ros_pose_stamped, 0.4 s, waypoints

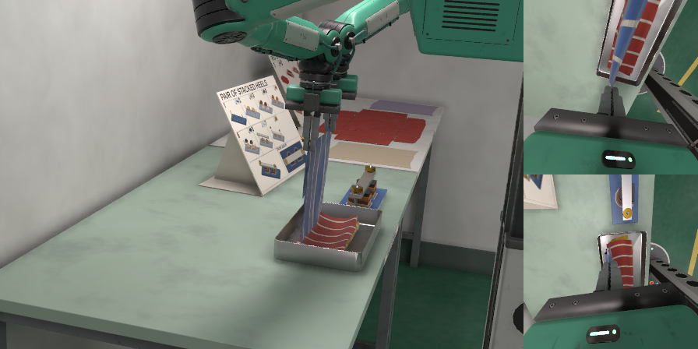R 321 -379 249, -1 -13 -99, -100 -4 1, 2. L 333 -175 244, 0 5 -100, -100 -5 0, 2. Base. Camera 80 1418 614, 21 -94 -26, -97 -23 6
right_pose: {position: {x: 0.3210, y: -0.3786, z: 0.2488}, orientation: {x: 0.720, y: -0.690, z: 0.044, w: 0.050}}
right_gripper: {position: 0.0024}
left_pose: {position: {x: 0.3329, y: -0.1752, z: 0.2441}, orientation: {x: -0.725, y: 0.688, z: 0.016, w: 0.017}}
left_gripper: {position: 0.0024}
base: {forward: 0.0000, left: 0.0000, turn_left: 0.000}

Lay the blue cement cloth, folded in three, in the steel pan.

right_pose: {position: {x: 0.2150, y: -0.3751, z: 0.1399}, orientation: {x: 0.722, y: -0.691, z: 0.034, w: 0.035}}
right_gripper: {position: 0.0022}
left_pose: {position: {x: 0.2256, y: -0.1672, z: 0.1364}, orientation: {x: -0.726, y: 0.687, z: 0.017, w: 0.020}}
left_gripper: {position: 0.0000}
base: {forward: 0.0000, left: 0.0001, turn_left: 0.000}
